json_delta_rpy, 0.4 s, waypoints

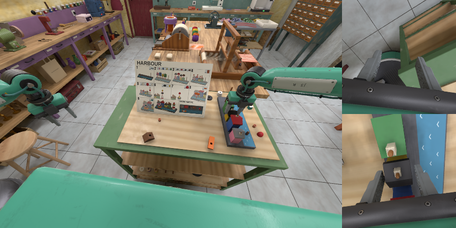R 580 -262 93, -1 -1 -100, 2 -100 1, 52. L 394 556 123, 1 0 -100, 77 -63 0, 59. Base. Camera 131 12 556, 64 9 -76, 14 -99 0

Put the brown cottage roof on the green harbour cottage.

{"right": {"position": {"x": -5.0, "y": 10.3, "z": 34.5}, "rotation": {"roll": 0.0, "pitch": -0.4, "yaw": 4.0}}, "left": {"position": {"x": -0.1, "y": -0.2, "z": 0.2}}}
